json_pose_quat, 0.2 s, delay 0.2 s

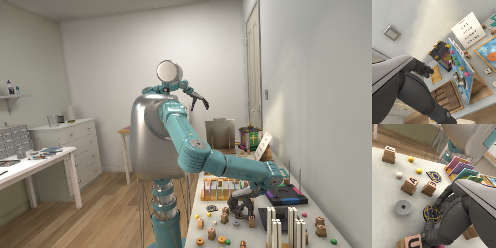R 254 -474 -3, -16 -8 -98, -44 90 0, 20, tips 17 21 106, 17 70 107, 6 44 73. L 360 400 333, 0 0 -100, -99 17 0, 96, tips 15 12 123, 21 -106 124, 4 -106 125. Base. Camera -67 -1191 507, 19 97 -17, 98 -21 -8
{"right": {"position": [0.254, -0.474, -0.003], "rotation": [0.086, 0.223, -0.971, 0.021], "gripper": 0.020, "thumb": [0.017, 0.021, 0.106], "index": [0.017, 0.070, 0.107], "middle": [0.006, 0.044, 0.073]}, "left": {"position": [0.360, 0.400, 0.333], "rotation": [0.001, 0.644, -0.765, 0.000], "gripper": 0.096, "thumb": [0.015, 0.012, 0.123], "index": [0.021, -0.106, 0.124], "middle": [0.004, -0.106, 0.125]}, "base": [0.000, 0.000, 0.000]}

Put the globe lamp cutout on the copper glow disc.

{"right": {"gripper": 0.005, "thumb": [0.017, 0.024, 0.105], "index": [0.017, 0.066, 0.106], "middle": [0.006, 0.044, 0.069]}, "left": {"position": [0.360, 0.400, 0.334]}}
